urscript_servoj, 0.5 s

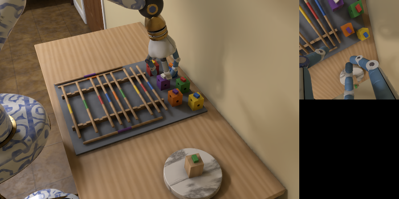R joints -25 41 -36 83 21 50 41, 642 -19 194, 22 -13 -97, 56 -80 23, 36, tips 0 -58 147, 9 5 147, -9 5 147. Torso joints 573. Base. Camera 272 -706 807, 29 67 -68, 92 -40 0
servoj([-0.4327, 0.7136, -0.6350, 1.4542, 0.3676, 0.8748, 0.7078])
rq_move(190)
set_thumb([0.000, -0.058, 0.147])
set_index([0.009, 0.005, 0.147])
set_middle([-0.009, 0.005, 0.147])
set_torso([0.573])
set_base([0.000, 0.000, 0.0000])

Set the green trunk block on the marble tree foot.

servoj([-0.4096, 1.1078, -0.6918, 0.9618, 0.5186, 0.9612, 1.3302])
set_thumb([0.000, -0.058, 0.146])
set_base([0.000, 0.000, -0.0004])
